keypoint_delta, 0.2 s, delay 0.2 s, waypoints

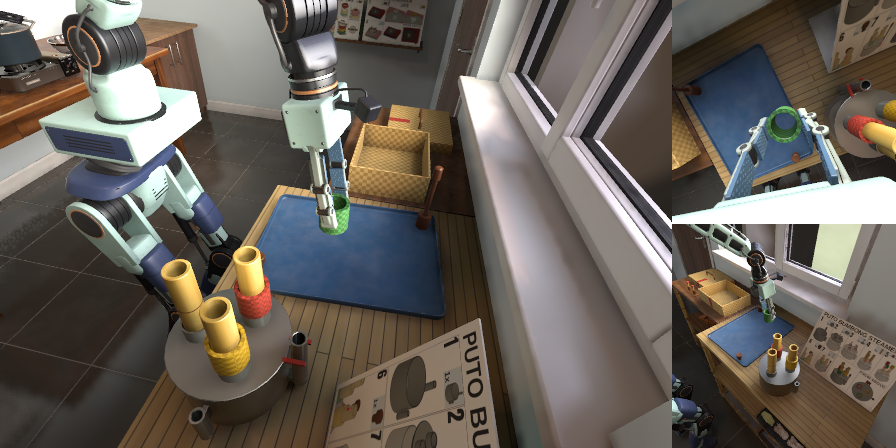R 16 336 432, 19 98 -7, -34 0 -94, 50. Base. Camera 586, 4 66 75, 100 -6 0

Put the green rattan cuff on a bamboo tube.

R431448447500501486499501507 B500500500
